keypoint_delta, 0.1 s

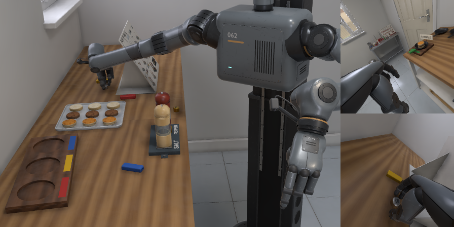R -363 739 2050, 2 100 -1, 16 0 99, 37, tips 17 20 123, 26 74 124, 6 74 124, -13 40 67. L 228 562 812, -20 98 6, 21 -1 98, 46, tips 17 -4 124, 27 -88 125, 6 -44 75, -13 -40 66. Base. Camera 1610, -2 41 91, 100 6 0

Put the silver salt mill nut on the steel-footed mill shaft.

R500504500501500505499500496t500500500i500500500m500500500r500500499 L500500500500500495502500504t500500500i500500500m500500500r500500500 B500500500
